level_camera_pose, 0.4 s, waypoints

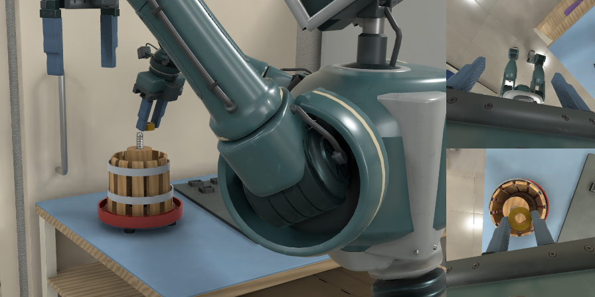R -160 278 1478, -29 93 22, 59 -1 81, 35. L -191 93 939, 0 100 0, 42 0 91, 110. Base. Camera 508, 0 22 98, 100 -2 0
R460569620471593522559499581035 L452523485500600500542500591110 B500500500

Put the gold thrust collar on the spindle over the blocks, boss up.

R456573619472593522559499581000
